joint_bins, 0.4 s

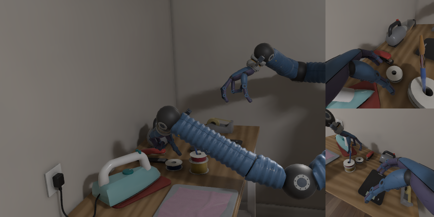R joints 92 35 -66 112 -119 79 -99, 739 9 243, 0 42 -91, 100 0 0, 86, tips 15 -9 142, 24 92 142, 6 92 142, -9 32 70. L joints 69 21 -15 63 61 -86 -6, 977 279 101, -15 -40 -90, -90 43 -4, 86, tips 15 9 141, 24 -92 142, 7 -92 142, -9 -31 70. Torso joints 229. Camera 507 1638 684, 33 -91 -27, -95 -32 -7

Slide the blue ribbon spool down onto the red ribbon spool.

128 128 128 128 128 128 128 187 128 128 128 128 128 128 128 128 128 128 128 128 126 120 129 113 131 131 128 190 128 128 128 128 128 128 128 128 128 128 128 128 128
